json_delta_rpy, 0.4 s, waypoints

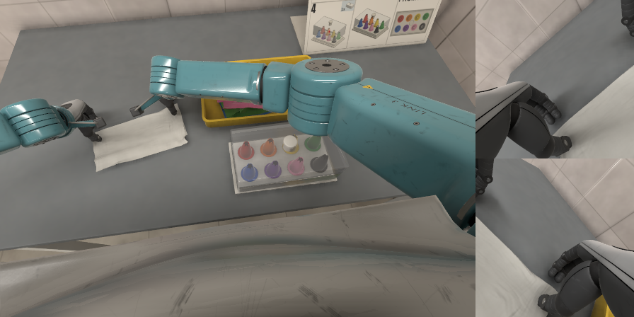R 546 120 16, 0 0 -100, 95 30 0, 32, tips 15 23 124, 21 71 125, 4 71 125. L 490 320 17, 0 0 -100, -96 -27 0, 32, tips 15 -23 124, 21 -71 125, 4 -70 125. Base. Head -9 66. Camera 118 -9 547, 40 -6 -91, -15 -99 0

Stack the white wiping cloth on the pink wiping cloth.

{"right": {"position": {"x": -0.2, "y": 0.2, "z": -0.5}, "grip": 0.24, "thumb": {"thumb_x": -0.1, "thumb_y": 5.1, "thumb_z": 0.0}, "index": {"index_x": 0.0, "index_y": -4.0, "index_z": 0.0}, "middle": {"middle_x": 0.0, "middle_y": -5.0, "middle_z": 0.0}}, "left": {"position": {"x": -0.2, "y": 0.3, "z": -0.5}, "grip": 0.25, "thumb": {"thumb_x": 0.1, "thumb_y": -4.0, "thumb_z": 0.0}, "index": {"index_x": 0.0, "index_y": 4.0, "index_z": 0.0}, "middle": {"middle_x": 0.0, "middle_y": 4.0, "middle_z": 0.0}}, "base": {"forward": 0.0, "left": 0.1, "turn_left": 0.0}, "head": {"pan": -0.1, "tilt": 0.0}}
